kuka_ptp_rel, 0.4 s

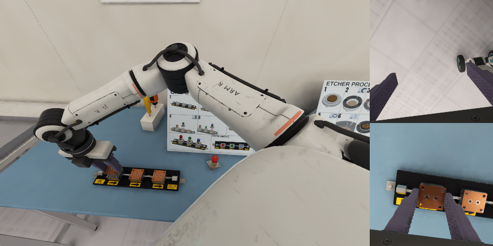R joints 103 2 -114 78 -79 74 -64, 499 -3 929, 10 -10 -99, -71 -71 0, 47. L joints 11 129 -2 91 129 -98 0, 329 501 1210, 0 0 -100, 0 -100 0, 128. Torso joints 394. Base. Head -41 41. Camera 133 -55 1371, 56 -50 -66, -66 -75 0

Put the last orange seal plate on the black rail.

R: PTP_REL {A1 -1.84, A2 -0.53, A3 -1.02, A4 -0.39, A5 -1.36, A6 -1.50, A7 0.63}
R: GRIP(42.3)
